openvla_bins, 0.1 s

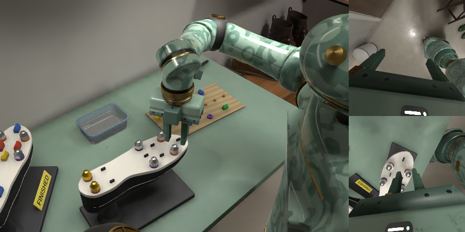R 4 50 830, -2 76 65, 96 21 -21, 27. L 32 453 223, -2 75 66, 23 -63 74, 110. Base. Camera 787, 2 -75 -66

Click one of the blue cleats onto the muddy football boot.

132 116 141 128 120 121 52 128 128 128 128 128 128 255 128 128 128
